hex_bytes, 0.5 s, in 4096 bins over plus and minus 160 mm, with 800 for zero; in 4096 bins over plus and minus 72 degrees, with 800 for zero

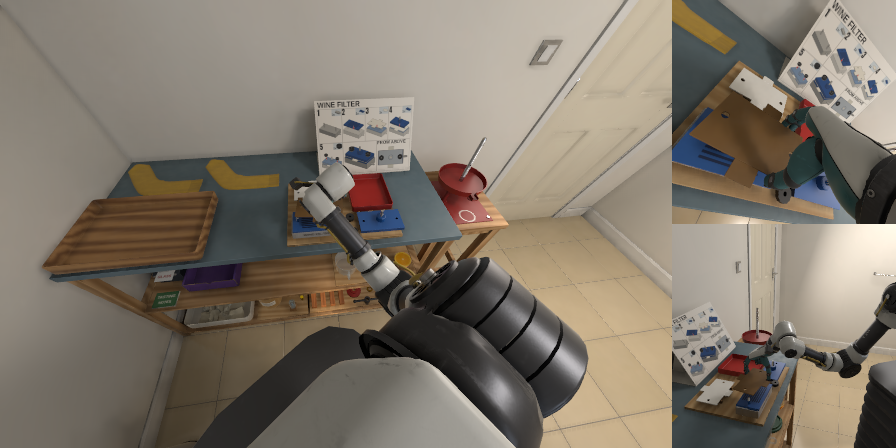R -7 546 518, 0 100 0, 1 0 100, 82, tips 15 -1 124, 23 96 125, 6 97 125, -10 42 57, -22 41 52. Base. Head -41 50. Camera 1456, 1 78 63, 100 -2 0

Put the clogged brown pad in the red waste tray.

64B97981D7F6806A234B9800800800800800800800800800800800800800800800800800800800800
